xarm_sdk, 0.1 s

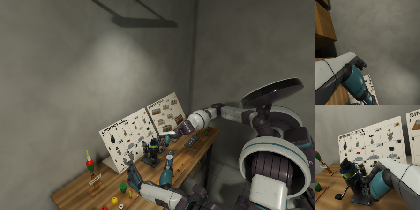R 703 147 75, 5 72 -69, 100 -7 1, 4, tips 22 40 153, 24 74 155, 9 55 79. L 450 531 409, 68 -72 12, -72 -65 24, 119, tips 21 14 152, 30 -130 154, 6 -130 154. Base. Camera 170 866 817, 54 -73 -41, -81 -58 -3
right.set_servo_cartesian([702.9, 147.2, 75.1, 179.6, -46.5, 86.6])
right.set_gripper_position(30)
right.move_thumb(21.7, 40.3, 152.7)
right.move_index(23.8, 74.2, 154.7)
right.move_middle(8.8, 55.5, 78.9)
left.set_servo_cartesian([450.5, 530.7, 408.8, 62.5, -74.5, 70.3])
left.set_gripper_position(850)
left.move_thumb(21.5, 13.6, 151.9)
left.move_index(29.9, -129.7, 153.6)
left.move_middle(5.8, -130.2, 154.5)
base.move(0.0, 0.0, 0.0)

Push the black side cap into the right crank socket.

right.set_servo_cartesian([703.5, 151.3, 75.2, 179.5, -46.6, 86.6])
right.set_gripper_position(0)
right.move_thumb(24.6, 60.3, 145.5)
right.move_index(27.5, 52.0, 146.5)
right.move_middle(8.8, 55.5, 78.8)
left.set_servo_cartesian([450.4, 530.7, 408.8, 62.5, -74.5, 70.3])
left.move_thumb(21.3, 13.5, 151.9)
left.move_index(29.9, -129.5, 153.6)
left.move_middle(5.8, -130.1, 154.5)
